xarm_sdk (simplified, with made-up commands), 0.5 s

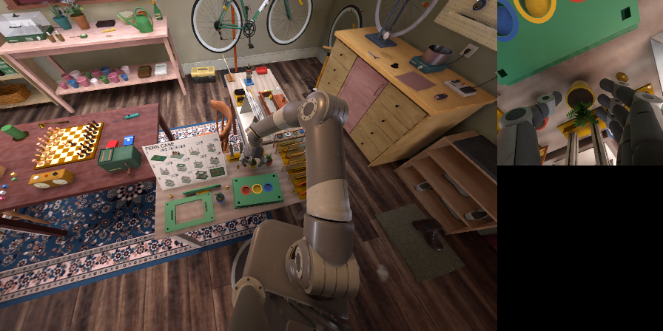R 557 307 60, 0 2 -100, 3 100 2, 65, tips 0 -46 176, 30 43 178, 0 43 178, -30 43 178. Base. Head 16 58. Camera 6 176 946, 50 15 -85, 28 -96 0
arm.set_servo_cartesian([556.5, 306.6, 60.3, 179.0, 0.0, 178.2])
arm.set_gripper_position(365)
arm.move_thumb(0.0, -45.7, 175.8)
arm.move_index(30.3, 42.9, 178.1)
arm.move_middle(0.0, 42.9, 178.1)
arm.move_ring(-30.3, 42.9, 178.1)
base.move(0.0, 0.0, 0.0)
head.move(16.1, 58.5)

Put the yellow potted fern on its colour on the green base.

arm.set_servo_cartesian([556.8, 305.9, 55.3, 179.0, 0.1, 178.3])
arm.set_gripper_position(191)
arm.move_thumb(0.0, -29.1, 174.1)
arm.move_index(30.3, 30.7, 177.2)
arm.move_middle(0.0, 30.7, 177.5)
arm.move_ring(-30.3, 30.7, 177.2)
head.move(16.0, 58.5)
